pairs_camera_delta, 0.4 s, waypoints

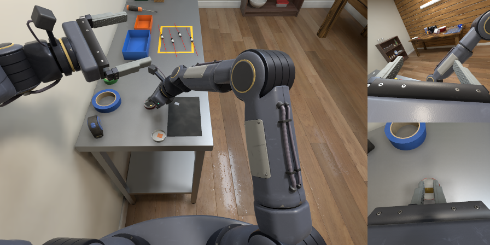R -138 -87 824, -62 24 74, 37 -75 55, 18. L -109 -178 436, 84 -38 37, 47 87 -17, 110. Camera 635, 0 -60 -80

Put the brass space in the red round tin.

R: position x=-1 y=+3 z=+4 grip=+15 | L: rotation rx=+0.1 ry=+0.0 rz=+0.0
